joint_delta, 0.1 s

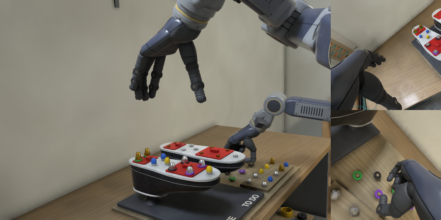R joints 61 37 -74 87 34 -60 3, 543 -255 50, 1 0 -100, 98 21 0, 19, tips 17 23 107, 17 71 108, 7 43 74, -10 40 66, -22 39 59. L joints -44 102 57 122 -81 -104 -76, 393 265 381, 0 0 -100, -100 0 0, 96, tips 15 12 123, 21 -106 124, 4 -106 125, -13 -107 122, -28 -104 102. Torso joints 675. Base. Camera 2 747 482, 64 -74 -20, -77 -64 -6

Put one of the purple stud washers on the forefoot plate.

R519488480480499532486501t500500500i500500500m500500500r500500500l500500500 L500500501500501501500500 B500500500
